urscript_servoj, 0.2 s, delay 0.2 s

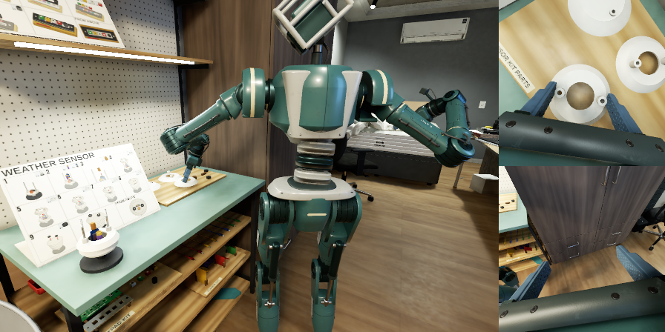R joints -42 41 79 114 113 -89 116, 265 -489 342, 70 48 -53, 66 -72 22, 110. L joints -6 59 -10 101 -146 92 113, 332 523 59, -6 41 -91, 99 13 0, 83. Torso joints 489. Base. Camera -868 270 504, 95 -5 -31, -5 -100 1
servoj([-0.7316, 0.7154, 1.3708, 1.9824, 1.9770, -1.5480, 2.0229]) # right
rq_move(0) # right
servoj([-0.0984, 1.0314, -0.1679, 1.7576, -2.5533, 1.5996, 1.9740]) # left
rq_move(64) # left
set_torso([0.489])
set_base([0.000, 0.000, 0.0000])

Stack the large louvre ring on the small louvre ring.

servoj([-0.0979, 1.0450, 0.0171, 1.7648, -2.3187, 1.6882, 2.0054]) # left
rq_move(87) # left
